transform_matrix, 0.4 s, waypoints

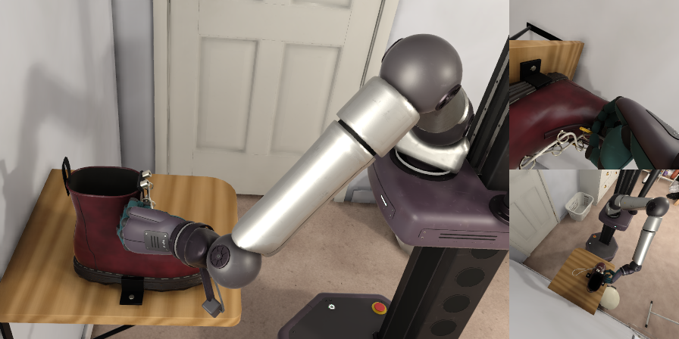R 602 160 158, 18 -95 -27, 98 20 -5, 0, tips 17 36 105, 20 52 106, 6 44 72, -10 40 64, -21 39 58. Base. Camera 506 815 748, -10 -80 -59, -99 5 11
matrix: -0.106 0.978 0.179 0.602 0.254 0.200 -0.946 0.160 -0.961 -0.055 -0.270 0.158; gripper: 0.000; thumb: 0.017 0.036 0.105; index: 0.020 0.052 0.106; middle: 0.006 0.044 0.072; ring: -0.010 0.040 0.064; little: -0.021 0.039 0.058
base: 0.000 0.000 0.000

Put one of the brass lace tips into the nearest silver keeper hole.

matrix: -0.130 0.971 0.198 0.593 0.252 0.226 -0.941 0.176 -0.959 -0.073 -0.274 0.172; thumb: 0.018 0.039 0.105; index: 0.020 0.050 0.106; middle: 0.006 0.043 0.068; ring: -0.010 0.040 0.060; little: -0.020 0.039 0.055
